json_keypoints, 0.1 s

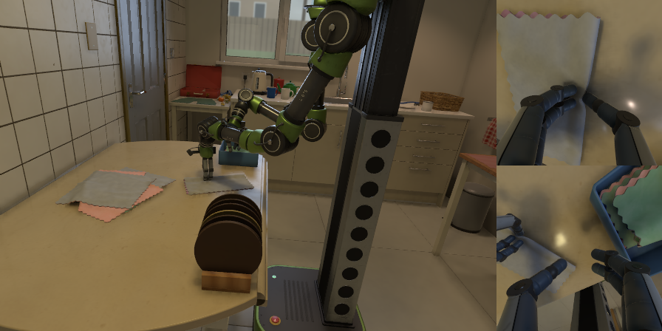R 400 -241 894, 3 5 -100, -44 -90 -5, 36, tips 0 -27 145, 12 26 147, -12 26 146. L 501 -106 795, -7 16 -99, 38 -91 -17, 8, tips 0 13 145, 12 -12 146, -12 -11 146. Base. Camera 273 1120 1342, 4 -93 -36, -100 -6 6
{"right": {"points": [397.0, -246.2, 1014.2, 412.5, -215.8, 895.8, 387.9, -265.5, 892.9], "thumb": [0.0, -26.9, 145.2], "index": [11.5, 25.9, 146.7], "middle": [-11.5, 25.5, 146.2]}, "left": {"points": [509.3, -125.4, 913.0, 506.4, -119.0, 792.4, 496.0, -93.8, 797.1], "thumb": [0.0, 13.2, 144.8], "index": [11.5, -12.0, 145.9], "middle": [-11.5, -11.2, 146.3]}, "base": [0.0, 0.0, 0.000]}

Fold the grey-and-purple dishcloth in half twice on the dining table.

{"right": {"points": [378.9, -226.9, 1005.3, 387.9, -191.9, 887.6, 372.7, -245.6, 883.7], "thumb": [0.0, -27.2, 145.3], "index": [11.5, 26.1, 146.0], "middle": [-11.5, 25.9, 146.3]}, "left": {"points": [509.5, -125.4, 912.7, 506.6, -119.3, 792.1, 496.1, -93.6, 796.9], "thumb": [0.0, 12.5, 144.9], "index": [11.5, -12.1, 145.8], "middle": [-11.5, -11.2, 145.8]}, "base": [-0.2, 0.0, 0.000]}
